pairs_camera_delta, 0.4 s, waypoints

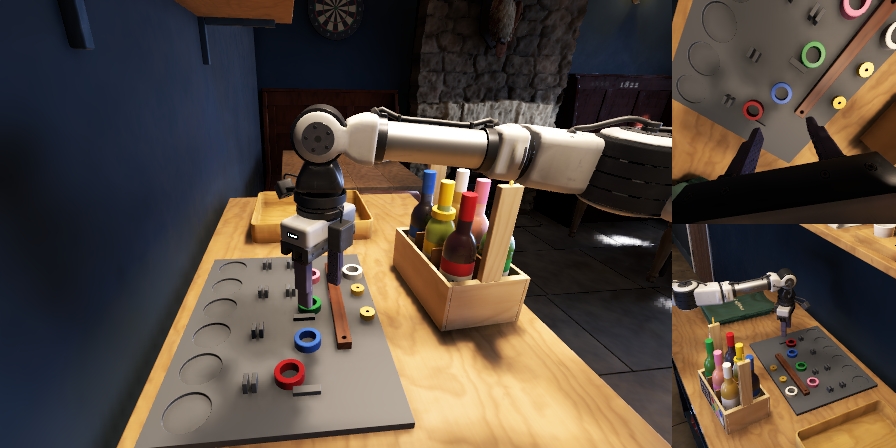R -23 94 505, -2 92 40, 57 -32 75, 60. Base. Camera 427, 2 -92 -40

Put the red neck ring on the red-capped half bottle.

position x=-46 y=+100 z=-14 rotation rx=+0.5 ry=+0.5 rz=+0.2 | base forward=+0 left=+0 turn_left=+0.0
